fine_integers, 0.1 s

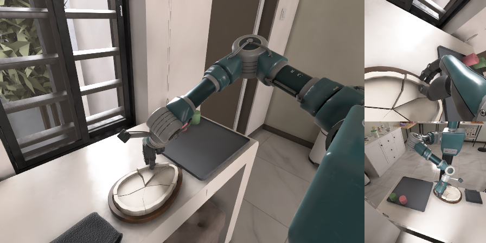R 533 23 44, -6 4 -100, 90 -42 -7, 6, tips 15 36 124, 24 57 125, 6 58 125, -10 43 56, -22 41 51. Base. Camera 109 356 514, 58 -65 -49, -72 -69 6
53251,2282,4383,-25961,-16554,499,629,1508,3629,12394,2373,5736,12523,561,5778,12454,-1039,4258,5590,-2183,4149,5079,0,0,0

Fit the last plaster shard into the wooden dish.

53175,2382,3861,-25970,-16539,498,0,1709,4930,11995,2273,4987,12323,555,5342,12272,-1063,4271,5586,-2141,4151,5074,-14,-20,0
